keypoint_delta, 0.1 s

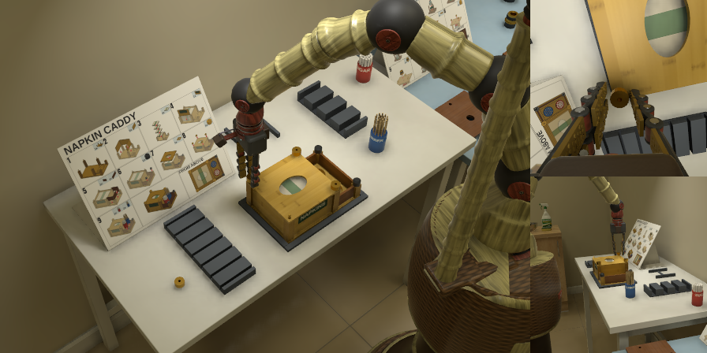R -35 1326 1173, 0 100 0, 47 0 -88, 32. Base. Camera 1447, 0 75 66, 100 0 0

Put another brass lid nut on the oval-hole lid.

R501499500478500487523500511 B500500500
